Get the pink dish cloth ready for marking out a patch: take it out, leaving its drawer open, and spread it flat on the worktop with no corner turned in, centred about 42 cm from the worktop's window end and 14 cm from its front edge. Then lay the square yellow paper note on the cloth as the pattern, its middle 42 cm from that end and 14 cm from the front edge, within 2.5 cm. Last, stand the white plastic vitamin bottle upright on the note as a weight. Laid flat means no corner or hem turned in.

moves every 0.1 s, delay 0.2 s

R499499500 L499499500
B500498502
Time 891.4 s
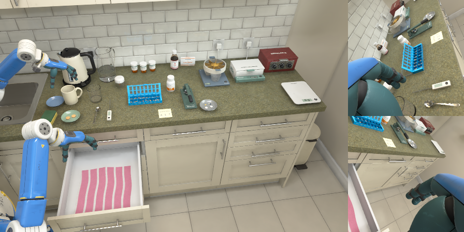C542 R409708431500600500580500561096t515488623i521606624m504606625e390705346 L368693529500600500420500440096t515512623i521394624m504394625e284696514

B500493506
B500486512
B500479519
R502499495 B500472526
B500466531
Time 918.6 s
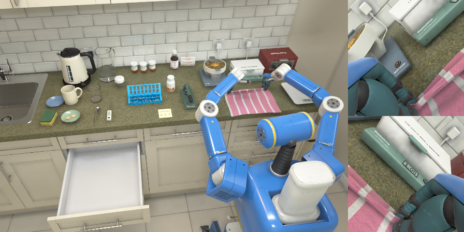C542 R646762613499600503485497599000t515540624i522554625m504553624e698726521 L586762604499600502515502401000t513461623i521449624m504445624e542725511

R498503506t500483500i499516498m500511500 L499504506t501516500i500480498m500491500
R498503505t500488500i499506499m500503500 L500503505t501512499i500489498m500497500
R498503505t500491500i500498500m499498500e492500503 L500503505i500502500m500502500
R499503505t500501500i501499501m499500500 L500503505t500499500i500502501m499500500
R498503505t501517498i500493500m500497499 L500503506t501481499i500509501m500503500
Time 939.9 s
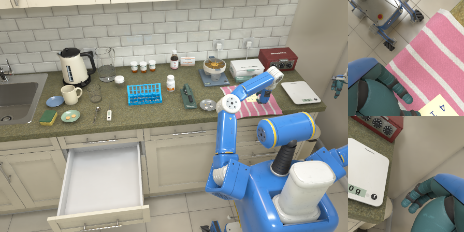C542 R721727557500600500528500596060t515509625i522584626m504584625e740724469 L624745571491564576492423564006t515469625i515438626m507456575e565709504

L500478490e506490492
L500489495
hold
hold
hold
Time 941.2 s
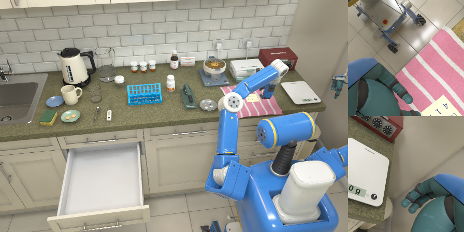C542 R721727557500600500528500596060t515509625i522584626m504584625e740724469 L624735566491564576492423564006t515469625i515438626m507456575e566704501

B507504500
B519510501
B533516501
B544521502
B550525502
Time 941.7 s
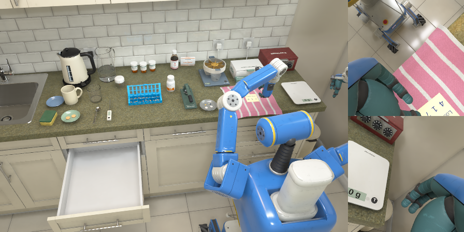C542 R717727563499600500528500596060t515509625i522584626m504584625e735724476 L620734572490564576493423563006t515469625i515438626m507456575e561704508

B553526502
B551525502
B544521502
B535517502
B522510501
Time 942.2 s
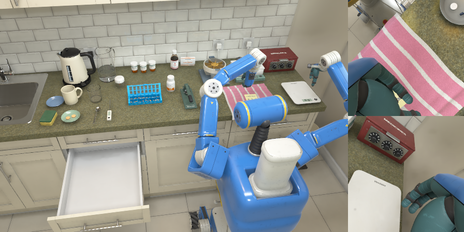C542 R697727589500600500527500596060t515509625i522584626m504584625e718724501 L600735598490564576491423564006t515469625i515438626m507456575e544704531

L503497495
hold
hold
hold
hold
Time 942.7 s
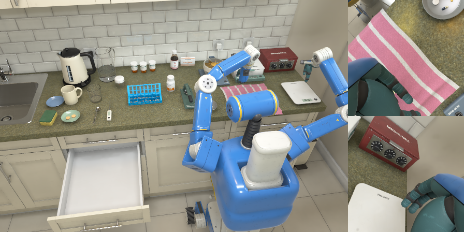C542 R695727594499600500527500596060t515509625i522584626m504584625e715724506 L598735602490564576492423563006t515469625i515438626m507456575e541704536

hold
hold
hold
hold
hold
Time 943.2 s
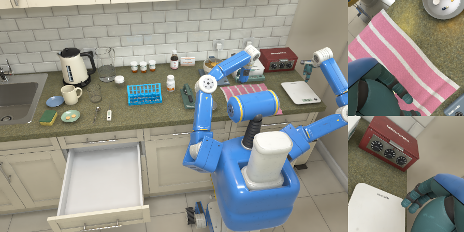C542 R695727594500600500527500596060t515509625i522584626m504584625e715724506 L597735603490564576492423564006t515469625i515438626m507456575e541704536

hold
Li500499500
Lt500506501i500492502m499500505
Lt500519502i499478502m499497521
Lt500533500i502468500m497475542
Lt500536498i505466497m496443543
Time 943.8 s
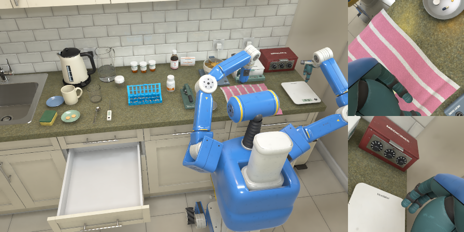C542 R695727594500600500527500596060t515509625i522584626m504584625e715724506 L598735603490564576492423564018t515475626i515428628m506457583e541704536

Lt500526496i506477496m499442526
Lm501469507
Lm502486499
hold
Lt500495501i500505501m500503500
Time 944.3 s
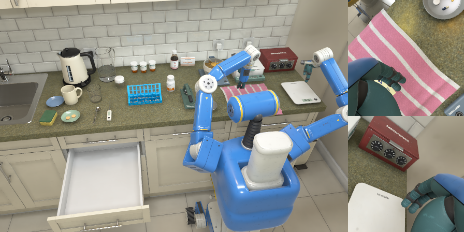C542 R695727594500600500527500596060t515509625i522584626m504584625e715724506 L598735603490564576492423564096t515511623i521394624m504399626e541704536

L495497499498497498500t500492501i500509501m500505500
L489495499496492495500i500508501m500505500
L479490501492485490500t500495501i500502501m500501500
L469487502488478486500t500499500i500501500m500503500
L460483503484471481500
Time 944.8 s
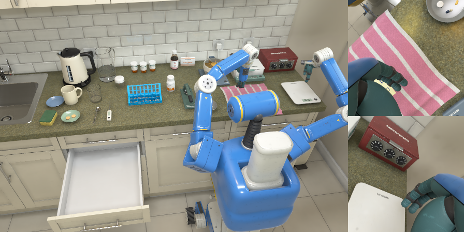C542 R695727594500600500527500596060t515509625i522584626m504584625e715724506 L594734603487569571480428566087t515504624i521402625m504401625e538704537

L453482503481466478500m500502500
L449480504479463476500e472507503
L447480504479462476500e470507502
L447480504479462476500e467508501
L447481503480462476500e462510499
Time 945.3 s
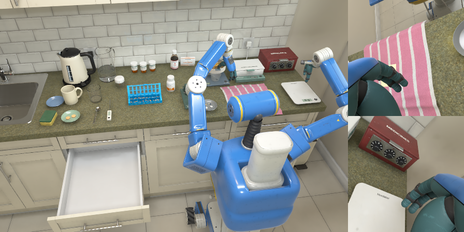C542 R695727594500600500527500596060t515509625i522584626m504584625e715724506 L571726603486592536422467554085t515503624i521404625m504403625e525708539

L446483503481462477500e454510493
L446487502483461479500
L445492501487459482500
L445498500492456487500e431514469
L446504500496454492500e435511458
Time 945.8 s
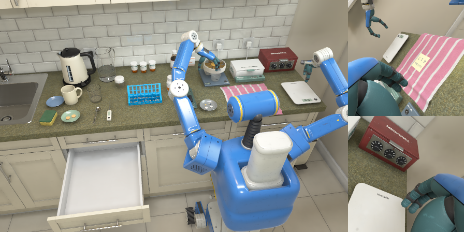C542 R695727594500600500527500596060t515509625i522584626m504584625e715724506 L546720604511599506401511493085t515503624i521404625m504403625e500713533

L447509499499452497500e444504451
L447511499500451499500e455499449
L448512499500451500500e467496452
L448513501500450500500e477495458
L448513501500451500500e485495466
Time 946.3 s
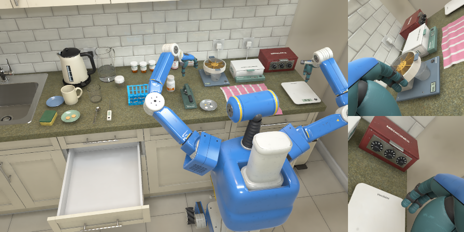C542 R694727594500600500527500596060t515509625i522584626m504584625e715724506 L519724604511599513439517423085t515503624i521404625m504403625e474714509

L453511501501455500500e491496476
L458509501501460500500e496496485
L469507501500470500500e500496493
L479504500500479500500
L489502500500489500500
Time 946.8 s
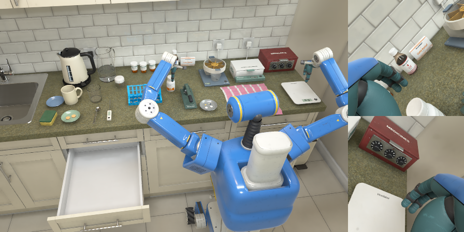C542 R694727594500600500527500596060t515509625i522584626m504584625e715724506 L496730604500598518505518402085t515503624i521404625m504403625e469712497

hold
L499499499
hold
hold
hold
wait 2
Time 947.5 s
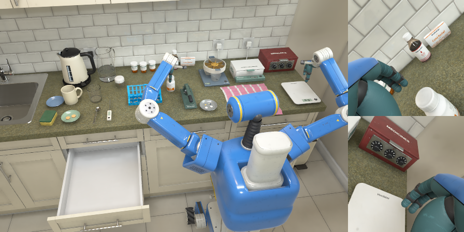C542 R694727594500600500527500596060t515509625i522584626m504584625e715724506 L494731604498598517515517403085t515503624i521404625m504403625e470712497

hold
L502501505497500500500t500497500i500502500
L504505511493500500500t500493501i500505501m500502500
L506511518489500499500t500496500i500504500m500505500
L506518521488499498500t500494500i500504500m500502500
L505524516491499499500t500501500i501500500m500502500
L502529508495500500500t500501500m500501500
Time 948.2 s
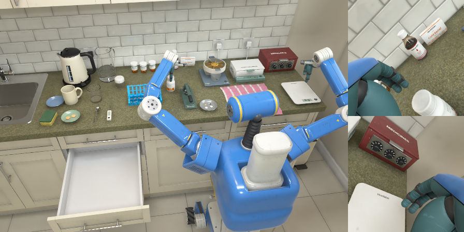C542 R694727594500600500527500596060t515509625i522584626m504584625e715724506 L495734609499600507515507401076t515498624i521408626m504406625e475711507

L500531502i500499500
L498531499e494507499
L499524498
L499516498
L500508499
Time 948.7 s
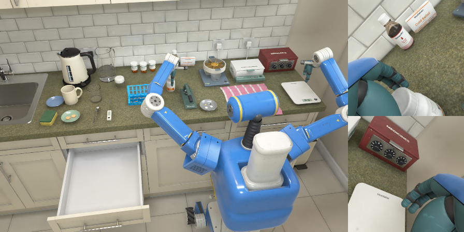C542 R694727594500600500527500596060t515509625i522584626m504584625e715724506 L496750613499600500515500401076t515498624i521408626m504407625e474714509

hold
hold
Lt500495500i500504500m500505500
hold
Lt500495500i500504500m500505500
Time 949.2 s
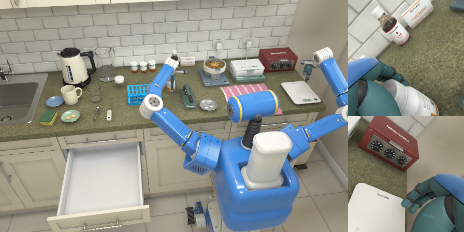C542 R695727594500600500527500596060t515509625i522584626m504584625e715724506 L496753613499600500515500401074t515497624i521409625m504408625e474715509

Lt500495500i500505500m500505500
Lm500505500
Lt500496500i500505500m500505500
Lt500496500i500505500m500505500
Lt500496500i500505500m500505500
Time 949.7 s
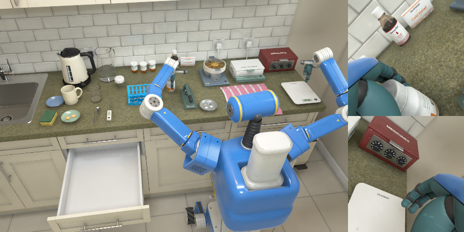C542 R695727594500600500527500596060t515509625i522584626m504584625e715724506 L496753613500600500515500401059t515490624i521416625m504417625e474715509

Lt500496500i500505500m500505500
Lt500496500i500505500m500505500
Lt500496500i500505500m500505500
Lt500501500i500505500m500502500
Lt500495500i500503500
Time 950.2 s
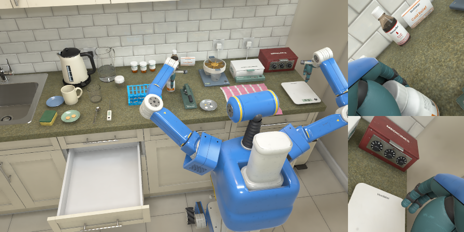C542 R695727594500600500527500596060t515509625i522584626m504584625e715724506 L496753613500600500515500401047t515486625i521423626m504424625e474715509

Lt501488499i500505499m500502499
Lt501482497i500508498m500504498
Li500509498
Lt501484497i500511498m500507499
Li500512498
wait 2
L499493499
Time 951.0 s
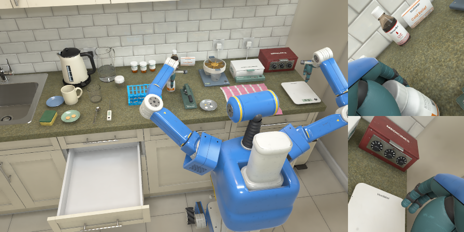C542 R695727594500600500527500596060t515509625i522584626m504584625e715724506 L496753613499600500515500401044t515483624i522425625m504425625e474715509

L500486498
L501474498
L503465496
L508457490
L513454483e509483495
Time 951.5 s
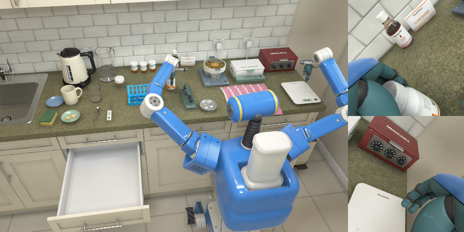C542 R694727594500600500527500596060t515509625i522584626m504584625e715724506 L496745612500600500515500401043t515483624i522425625m504426625e475713510

L520452476500501500500
L527455473500502500500
L537467474500506500500
L545479478500510500500
L553492482500514500500e509492502
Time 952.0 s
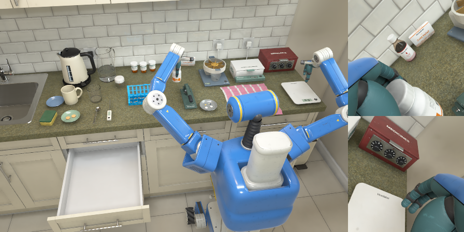C542 R695727594500600500527500596060t515509625i522584626m504584625e715724506 L508724602500600500512500401042t515483624i522425625m504427625e479706506

L558499485500516500500e510493506
L560502486500517500500e512494509
L561502486500518499500e513495512
L561503485499518499500e516495514
L561503485500518499500e518495515
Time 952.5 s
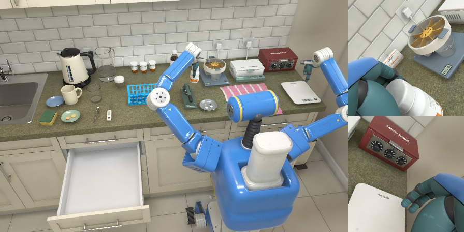C542 R695727594500600500527500596060t515509625i522584626m504584625e715724506 L537724595499600500484500401042t515483624i522425625m504427625e484702509

L560503485500517500500e520496517
L560503486500517500500e522496518
L560505487500516500500e525496520
L560507490500514499500e528497520
L558512494500509499500e532497520
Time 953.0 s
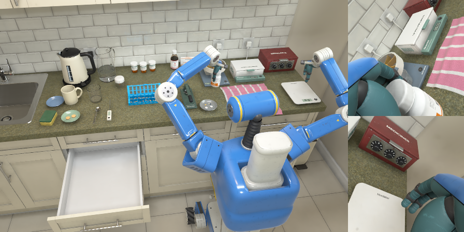C542 R695727594500600500527500596060t515509625i522584626m504584625e715724506 L568726590499600500456500410042t515483624i522425625m504427625e494700518

L557516498500505499500t503484497i498511498m500503499e536498520
L558520501e541499520
L557521502e543500519
L557522503e546502518
L555521503e547504517
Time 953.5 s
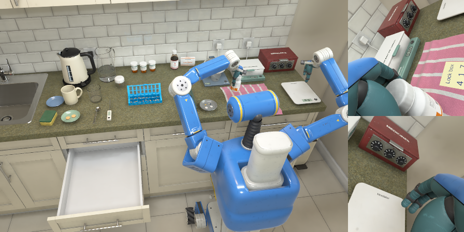C542 R695727594500600500527500596060t515509625i522584626m504584625e715724506 L597736590499600500448499415042t516483624i521424625m504427625e513699528

L549521502t500484497e543506513
L540519501e537507510
L525517500e524507507
L512514500e512506505
L502513499e503504504
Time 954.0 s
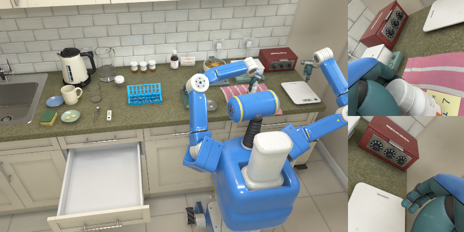C542 R695728594500600500527500596060t515509625i522584626m504584625e715724506 L620747592499600500448499415042t516483624i521424625m504427625e531701534

L499512498
L499508498
L499505499
hold
hold
